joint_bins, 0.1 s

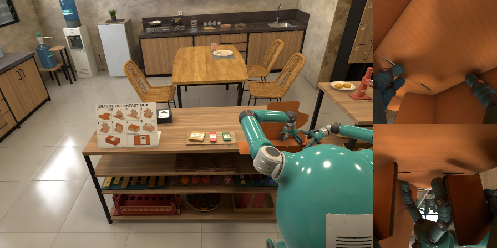R joints 75 66 -58 88 -32 53 -1, 531 -91 848, -4 93 -37, -100 -7 -7, 126, tips 0 -97 130, 12 81 142, -12 85 140. L joints 116 37 -89 87 -94 60 125, 560 -59 821, 21 -24 -95, 68 73 -3, 100, tips 0 59 146, 12 -58 146, -12 -58 147. Torso joints 388. Base. Camera -726 520 1813, 84 6 -54, 3 -100 -6

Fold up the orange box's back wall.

128 127 128 126 128 129 127 255 128 128 128 128 128 128 128 128 128 128 128 128 128 128 128 128 199 128 128 128 128 128 128 128 128 128 128 128 128 128
